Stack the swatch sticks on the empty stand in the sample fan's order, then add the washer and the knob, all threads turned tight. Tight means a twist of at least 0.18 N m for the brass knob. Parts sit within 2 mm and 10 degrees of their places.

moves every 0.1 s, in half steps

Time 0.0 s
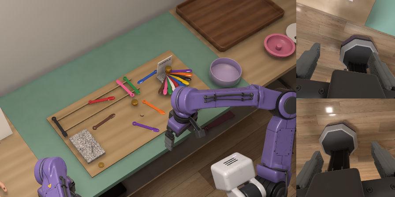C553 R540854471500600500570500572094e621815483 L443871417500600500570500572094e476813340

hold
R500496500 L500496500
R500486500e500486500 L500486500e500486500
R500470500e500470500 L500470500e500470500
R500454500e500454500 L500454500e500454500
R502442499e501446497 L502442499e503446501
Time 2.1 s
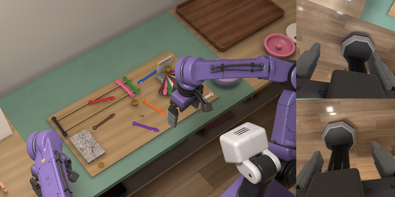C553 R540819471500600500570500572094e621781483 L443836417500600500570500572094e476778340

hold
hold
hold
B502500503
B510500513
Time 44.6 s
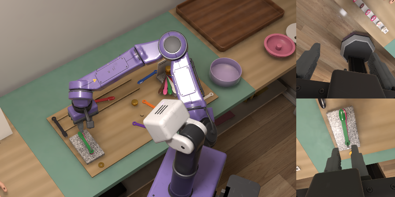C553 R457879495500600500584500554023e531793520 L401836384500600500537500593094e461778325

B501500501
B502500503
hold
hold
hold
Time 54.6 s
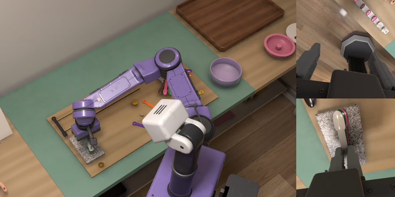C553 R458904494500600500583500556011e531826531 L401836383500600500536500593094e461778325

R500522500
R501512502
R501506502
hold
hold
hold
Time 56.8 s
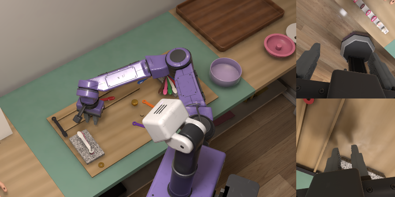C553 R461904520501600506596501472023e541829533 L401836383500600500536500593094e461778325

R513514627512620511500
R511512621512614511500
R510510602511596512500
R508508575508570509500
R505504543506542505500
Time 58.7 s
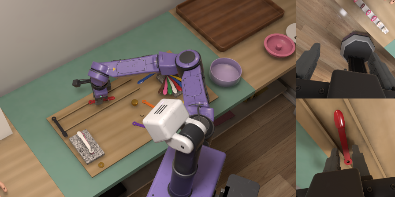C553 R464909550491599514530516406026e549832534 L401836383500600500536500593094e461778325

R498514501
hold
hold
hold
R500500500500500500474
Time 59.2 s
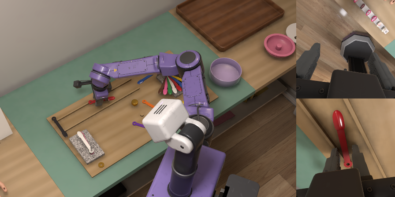C553 R463911550488598514530517406026e550832534 L401836383500600500536500593094e461778325

hold
hold
R500500500
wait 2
R501486494500496500500
R500474483500486500500
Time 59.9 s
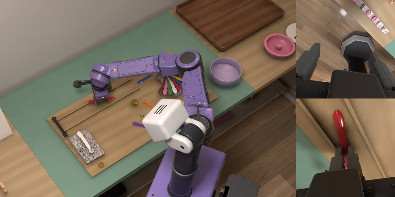C553 R463910550489598514531517406011e550832534 L401836383500600500536500593094e461778325

R497466453503458498500
R491468421505428497500
R488470391507398493500e502494499
R484470375506382488500e490496500
R484470365504374485500
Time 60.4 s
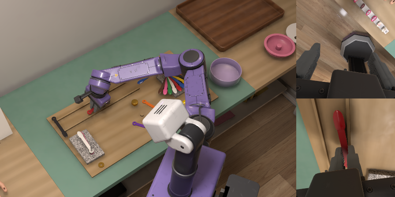C553 R462904536485598512569519430011e552830534 L401836383500600500536500593094e461778325

R485470362503370483500
R488470363502370482500
R487470365501372480500
R490472376500384478500
R492478394499398481500
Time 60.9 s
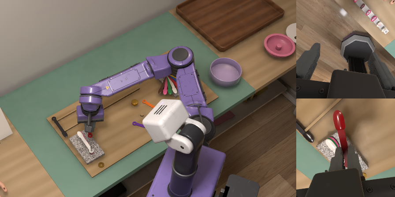C553 R459898507492600502598508519011e540826533 L401836383500600500536500593094e461778325

R495490426500428486500e445488487
R498504455499456491500
R501508480499480496500
R500506493
hold
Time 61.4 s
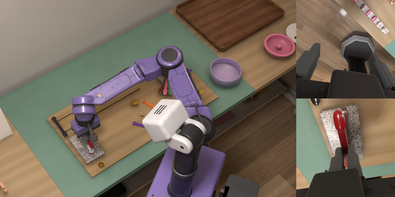C553 R458897494500600500581500558011e532825531 L401836383500600500536500593094e461778325

hold
hold
R500502500
R502506499
R502518499
R502530499
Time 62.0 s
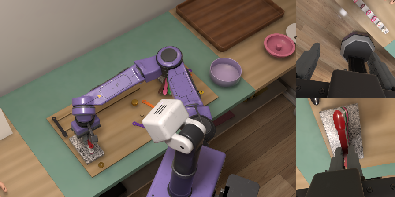C553 R458898493500600500581500558011e531825531 L401836383500600500536500593094e461778325

R500536500
R500534500
R500530500
R500520500
hold
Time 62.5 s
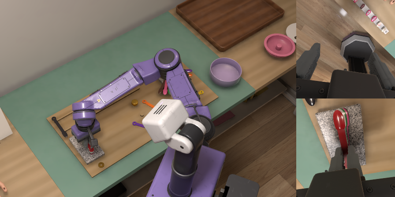C553 R458904493500600500581500558011e530827531 L401836383500600500536500593094e461778325

R500504500
hold
hold
hold
hold
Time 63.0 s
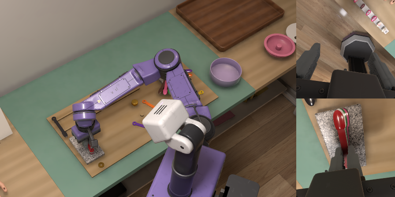C553 R458905493500600501581500558011e530827531 L401836383500600500536500593094e461778325

hold
R500502500499500498512
hold
hold
hold
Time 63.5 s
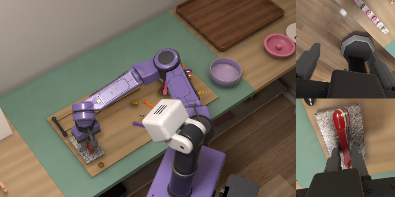C553 R458905493500600500581500558023e530827531 L401836383500600500536500593094e461778325

R500494500
R500488500
R502480503500504500500
R506474508500510500500
R515476521500532500500
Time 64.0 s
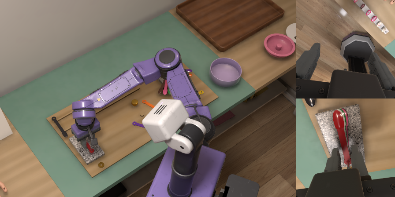C553 R458903494500600500582500557023e531826531 L401836383500600500536500593094e461778325

R527484542502560499500
R539496563502592499500
R551504581503616498500
R557508589503630498500
R560510594506634498500e580520510
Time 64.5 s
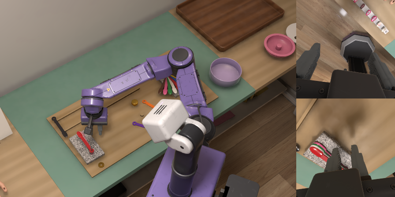C553 R467901507501600501600499492023e544827534 L401836383500600500536500593094e461778325

R560510594506636498500
R560510594507638500500
R560508594507638500500
R559508596508636502500
R559508596510636500500
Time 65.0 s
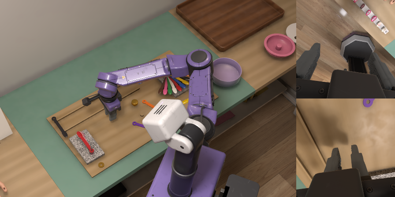C553 R480903528504600503544501410023e560830534 L401836383500600500536500593094e461778325

R559508596511636502500
R560508594511638502500
R560508594511638505500
R560508594511636505503
R559508596512636504500
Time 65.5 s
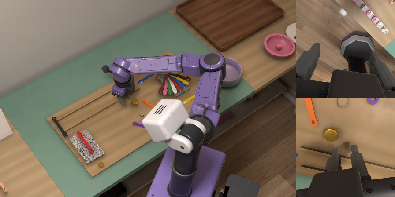C553 R493905549506600505445507417023e570832532 L401836383500600500536500593094e461778325

R559510596512636504500
R558510594513636505500
R560510594515636507500
R560508594516636506500
R559508593516634506500
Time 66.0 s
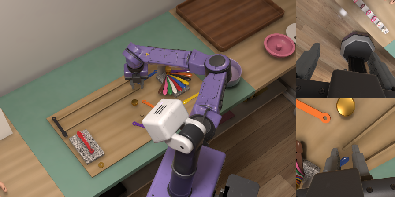C553 R506907570508599507400508506026e575832530 L401836383500600500536500593094e461778325

R556506588515628507500
R545506576515608507500
R534504557511580505500
R521502534507548503500
R510500515504524502500
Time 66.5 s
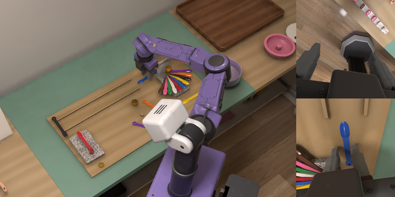C553 R515908585510599509431501573026e574832531 L401836383500600500536500593094e461778325

hold
R500500500
hold
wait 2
R499504498
R497508499
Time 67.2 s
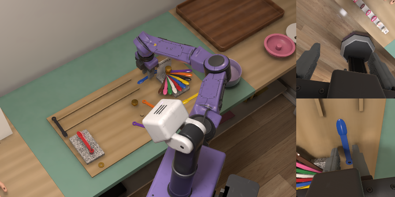C553 R515908586510599509434500575026e574832531 L401836383500600500536500593094e461778325

R497514499
R498518501
R501516502
R503512501
hold
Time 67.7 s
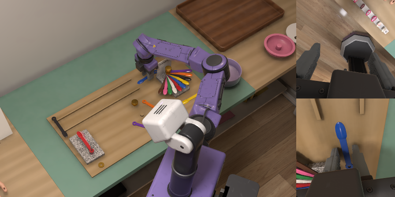C553 R515911586510599509434500575026e573832531 L401836383500600500536500593094e461778325

hold
R500500500
R500500500500500500474
hold
hold
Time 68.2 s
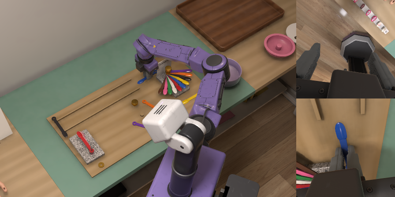C553 R515912586510599509434500575011e573833531 L401836383500600500536500593094e461778325

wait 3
R495484496500494500500
R489468488500484500500
R474460469500456500500
R461464447500424500500
R445472428499392498500
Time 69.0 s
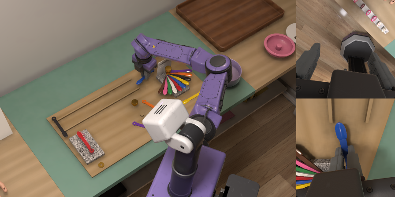C553 R513907583508599511423500564011e576833530 L401836383500600500536500593094e461778325

R439480418500372500500e521498495
R434486412500364500500e515496497
R433490407500360500500e510496498
R432488406500360500500e503498501
R434488405500360500500e494498502
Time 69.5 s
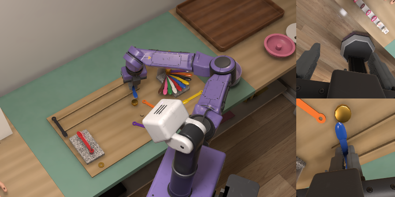C553 R498903562495599513407501462011e579832529 L401836383500600500536500593094e461778325

R434488405498360501500
R434488405497360499500
R435488406498360501500
R437488405500358500500
R438488404500358500500
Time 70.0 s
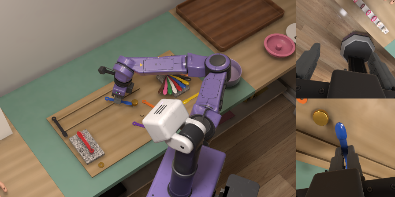C553 R483900542486599502488500401011e573832531 L401836383500600500536500593094e461778325

R440486403500360500500
R440486403497360499500
R440488403497360499500e420492514
R441488404498358501500e410494511
R442488406498360501500e406492504
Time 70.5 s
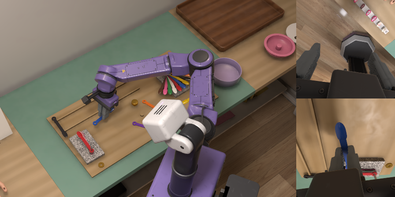C553 R472898522491599490575500433011e557830534 L401836383500600500536500593094e461778325

R442486406500360500500e397488498
R442486409500360500500
R446488415500368500500
R453492425500382500500
R467500445498412501500
